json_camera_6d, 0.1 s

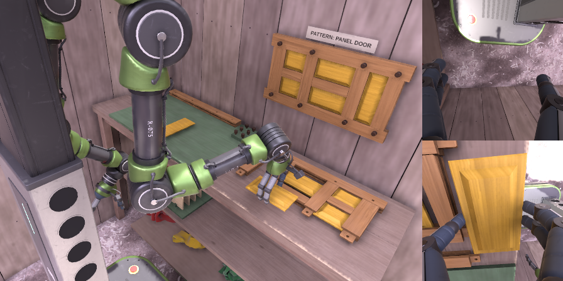R 198 163 963, -7 84 53, -67 36 -65, 78, tips 0 -47 145, 12 48 146, -12 48 146. L -446 301 1255, -17 89 43, -67 22 -71, 126, tips 0 75 145, 12 -74 147, -12 -74 147. Base. Camera 1574, 5 -84 -54
{"right": {"position": [0.198, 0.163, 0.963], "rotation": [0.743, 0.401, -0.536, -0.666, 0.358, -0.654], "gripper": 0.078, "thumb": [0.000, -0.047, 0.145], "index": [0.012, 0.048, 0.146], "middle": [-0.012, 0.048, 0.146]}, "left": {"position": [-0.446, 0.301, 1.255], "rotation": [0.726, 0.405, -0.556, -0.667, 0.216, -0.713], "gripper": 0.126, "thumb": [0.000, 0.075, 0.145], "index": [0.012, -0.074, 0.147], "middle": [-0.012, -0.074, 0.147]}, "base": [0.000, 0.000, 0.000]}

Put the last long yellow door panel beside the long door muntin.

{"right": {"position": [0.209, 0.204, 0.966], "rotation": [0.728, 0.400, -0.557, -0.683, 0.351, -0.641], "gripper": 0.063, "thumb": [0.000, -0.023, 0.142], "index": [0.012, 0.027, 0.144], "middle": [-0.012, 0.027, 0.144]}, "left": {"position": [-0.446, 0.301, 1.255], "rotation": [0.726, 0.404, -0.556, -0.667, 0.216, -0.713], "gripper": 0.126, "thumb": [0.000, 0.075, 0.145], "index": [0.012, -0.074, 0.147], "middle": [-0.012, -0.074, 0.147]}, "base": [0.000, 0.000, 0.000]}
